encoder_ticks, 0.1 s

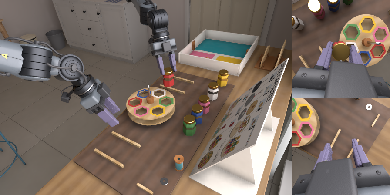R joints -36 71 -26 133 -13 -38 48, 225 -253 952, 34 26 -91, 61 -79 0, 50. L joints -34 21 -35 128 12 -63 -9, 234 78 941, 34 -25 -90, -60 -80 0, 42. Torso joints 611. Base. Camera 631 -571 1402, -50 61 -62, 82 57 -10
1637,2853,1755,3557,1897,1618,2592,50,1659,2287,1651,3500,2181,1336,1942,42,611,0,0,2048

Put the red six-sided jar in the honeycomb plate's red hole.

1637,2853,1755,3557,1897,1617,2591,50,1688,2310,1483,3493,2408,1359,1806,29,611,0,0,2048
